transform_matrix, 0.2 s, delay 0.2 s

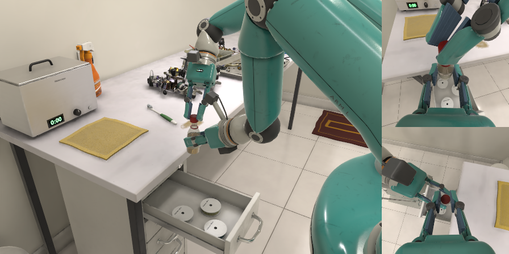R 559 -48 390, -15 60 -79, 97 25 1, 20. L 555 -48 315, 83 -22 -50, -26 -97 0, 33. Camera 199 549 724, 46 -75 -47, -85 -53 0
right matrix: -0.203 0.967 -0.152 0.559 0.759 0.254 0.599 -0.048 0.618 0.006 -0.786 0.390; gripper: 0.020
left matrix: 0.486 -0.261 0.834 0.555 -0.136 -0.965 -0.223 -0.048 0.863 -0.005 -0.504 0.315; gripper: 0.033

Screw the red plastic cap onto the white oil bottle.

right matrix: -0.204 0.967 -0.153 0.559 0.760 0.255 0.597 -0.047 0.617 0.005 -0.787 0.382; gripper: 0.012
left matrix: 0.479 -0.261 0.838 0.555 -0.133 -0.965 -0.224 -0.048 0.867 -0.004 -0.497 0.318; gripper: 0.023
